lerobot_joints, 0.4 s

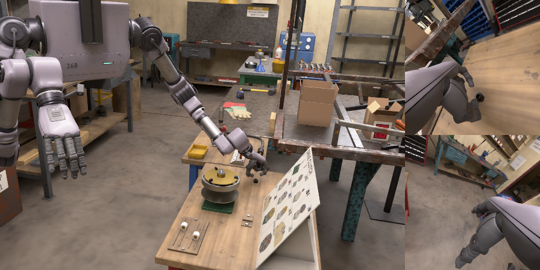R joints 24 16 127 -163 112 -169, 476 -198 399, 0 0 -100, 100 0 0, 96, tips 15 -12 123, 26 105 124, 5 106 125, -16 106 122, -40 102 103. L joints -20 38 72 -2 -50 96, 255 660 29, 0 0 -100, -16 -99 0, 16, tips 16 -24 109, 23 -68 110, 5 -43 75, -11 -40 66, -27 -38 59. Torso joints 620. Base. Camera 1278 -399 778, -75 55 -36, 58 82 4
{"right_j1.pos": 23.8, "right_j2.pos": 16.4, "right_j3.pos": 127.0, "right_j4.pos": -162.7, "right_j5.pos": 112.3, "right_j6.pos": -169.4, "right_grip.pos": 100, "right_thumb_x.pos": 15.0, "right_thumb_y.pos": -12.0, "right_thumb_z.pos": 123.1, "right_index_x.pos": 25.9, "right_index_y.pos": 105.4, "right_index_z.pos": 124.4, "right_middle_x.pos": 5.0, "right_middle_y.pos": 106.3, "right_middle_z.pos": 125.3, "right_ring_x.pos": -16.1, "right_ring_y.pos": 106.2, "right_ring_z.pos": 121.7, "right_little_x.pos": -39.7, "right_little_y.pos": 102.0, "right_little_z.pos": 103.2, "left_j1.pos": -20.0, "left_j2.pos": 37.9, "left_j3.pos": 71.9, "left_j4.pos": -1.8, "left_j5.pos": -50.5, "left_j6.pos": 95.8, "left_grip.pos": 17, "left_thumb_x.pos": 15.6, "left_thumb_y.pos": -24.5, "left_thumb_z.pos": 108.7, "left_index_x.pos": 22.8, "left_index_y.pos": -68.3, "left_index_z.pos": 109.5, "left_middle_x.pos": 5.0, "left_middle_y.pos": -43.4, "left_middle_z.pos": 74.6, "left_ring_x.pos": -11.3, "left_ring_y.pos": -40.0, "left_ring_z.pos": 66.0, "left_little_x.pos": -27.1, "left_little_y.pos": -37.8, "left_little_z.pos": 59.3, "t1.pos": 619.5, "forward.pos": 0.0, "left.pos": 0.0, "turn_left.pos": 0.0}

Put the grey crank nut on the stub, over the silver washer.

{"right_j1.pos": 23.9, "right_j2.pos": 16.5, "right_j3.pos": 127.0, "right_j4.pos": -162.6, "right_j5.pos": 112.3, "right_j6.pos": -169.4, "right_grip.pos": 100, "right_thumb_x.pos": 15.0, "right_thumb_y.pos": -12.0, "right_thumb_z.pos": 123.1, "right_index_x.pos": 25.9, "right_index_y.pos": 105.4, "right_index_z.pos": 124.4, "right_middle_x.pos": 5.0, "right_middle_y.pos": 106.3, "right_middle_z.pos": 125.3, "right_ring_x.pos": -16.1, "right_ring_y.pos": 106.2, "right_ring_z.pos": 121.8, "right_little_x.pos": -39.7, "right_little_y.pos": 102.0, "right_little_z.pos": 103.2, "left_j1.pos": -19.2, "left_j2.pos": 37.2, "left_j3.pos": 70.5, "left_j4.pos": -2.6, "left_j5.pos": -49.7, "left_j6.pos": 95.6, "left_grip.pos": 17, "left_thumb_x.pos": 15.7, "left_thumb_y.pos": -25.5, "left_thumb_z.pos": 108.2, "left_index_x.pos": 22.7, "left_index_y.pos": -68.5, "left_index_z.pos": 109.6, "left_middle_x.pos": 5.0, "left_middle_y.pos": -43.4, "left_middle_z.pos": 74.7, "left_ring_x.pos": -11.3, "left_ring_y.pos": -40.0, "left_ring_z.pos": 66.1, "left_little_x.pos": -27.1, "left_little_y.pos": -37.4, "left_little_z.pos": 59.4, "t1.pos": 619.4, "forward.pos": 0.0, "left.pos": 0.0, "turn_left.pos": 0.0}
